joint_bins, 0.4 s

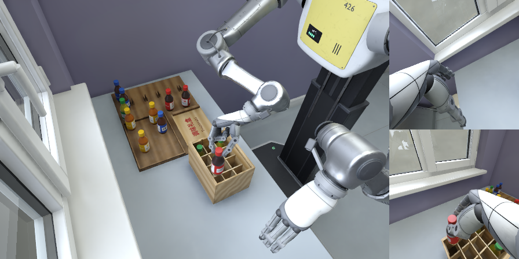R joints 60 11 -82 106 12 -109 155, 580 126 279, 42 39 -82, 68 -73 0, 9, tips 16 33 134, 17 67 135, 7 48 68, -12 46 60. L joints 16 37 2 126 28 -103 30, 566 412 331, 0 0 -100, -98 -17 0, 104, tips 9 10 133, 25 -112 135, 7 -113 135, -11 -113 131. Torso joints 841. Base. Camera 867 538 964, -28 -58 -76, -90 43 0

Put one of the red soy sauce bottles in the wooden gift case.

128 123 127 125 127 127 129 0 128 128 128 128 128 128 128 128 128 128 128 128 127 128 128 128 128 129 128 255 128 128 128 128 128 128 128 128 128 128 128 128 129 128 128 128
